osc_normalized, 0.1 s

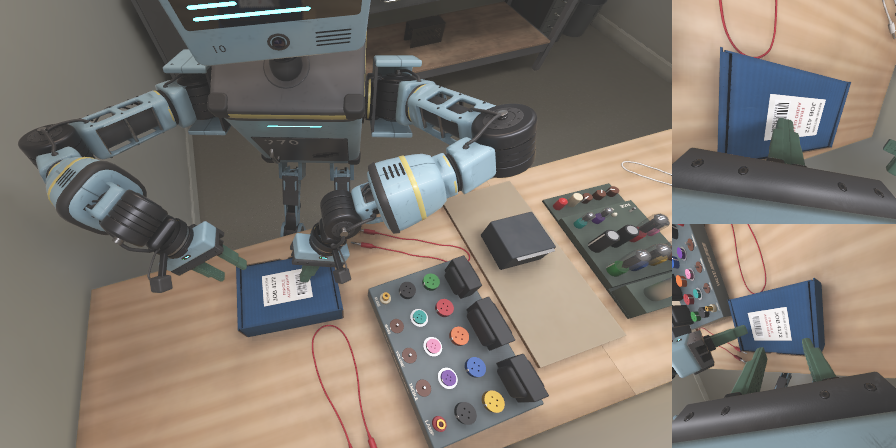R 510 -98 192, 4 45 -89, 30 -86 -42, 50. L 491 50 121, 25 -39 -89, 15 -89 43, 0. Base. Camera 744 155 795, -50 -6 -86, -6 100 -3

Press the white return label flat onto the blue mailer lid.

[0.000, 0.000, 0.000, 0.000, 0.000, 0.000, 0.10, 0.005, -0.006, -0.051, 0.006, 0.001, -0.002, 1.00, 0.000, 0.000, 0.000]
